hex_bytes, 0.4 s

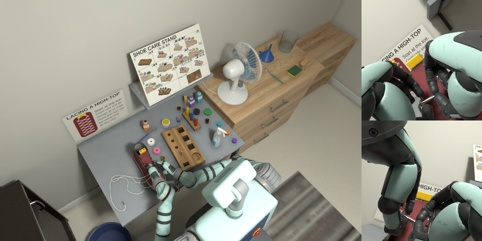R -100 1372 600, -85 50 16, -32 -74 59, 0, tips 15 32 91, 16 44 92, 6 37 55. L -112 1371 587, -20 84 51, 55 52 -65, 7, tips 15 -25 91, 15 -53 92, 6 -37 62. Base. Camera 1505, 2 83 55, 100 -3 0

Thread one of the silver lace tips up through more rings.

803800803800800800FFF800800800800800800800800800800800800800800800FFF8017B480080D842801800800800800800800
